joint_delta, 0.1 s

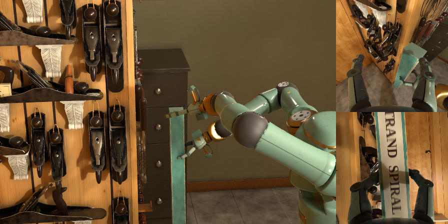R joints 69 101 -85 128 -152 30 156, 378 -351 158, 86 0 -50, 0 100 0, 30, tips 0 -18 94, 0 22 96. L joints 119 -10 -97 86 -129 47 -9, 390 -270 338, 66 -65 -37, -70 -71 0, 83, tips 0 50 96, 0 -49 97. Torso joints 606. Camera 569 1282 949, -9 -93 -36, -100 10 0

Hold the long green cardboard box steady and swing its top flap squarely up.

R500497501497502500498485t500535476i500454453 L500502500503500501500500
